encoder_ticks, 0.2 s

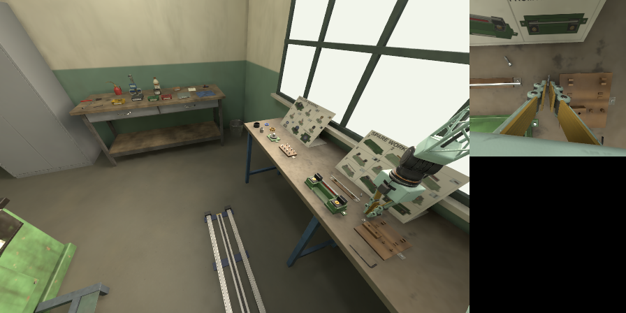R joints 9 44 108 0 28 42, 765 -123 22, 0 0 -100, -79 -62 0, 8. Torso joints 147. Base. Camera 54 252 728, 68 38 -63, 49 -87 0
2156,2546,3275,2046,2370,2531,8,147,0,0,2048

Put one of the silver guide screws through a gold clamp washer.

2156,2547,3275,2047,2370,2530,0,147,0,0,2048
